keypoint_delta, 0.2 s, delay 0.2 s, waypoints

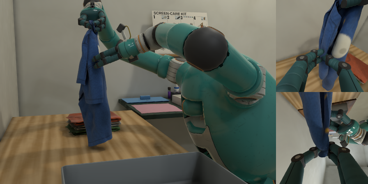R -152 -74 1048, 13 42 -90, 99 0 14, 0, tips 0 -8 145, 12 6 147, -12 6 147. L -132 46 1011, -90 37 23, 25 -1 97, 0, tips 0 7 147, 12 -2 147, -12 -5 148. Base. Camera 357, 0 14 99, 100 0 0

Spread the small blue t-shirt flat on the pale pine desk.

R500499500500501500500501500t500533478i500472483m500474485 L499500498502500504502500504t500465476i500528483m500530482 B500500500
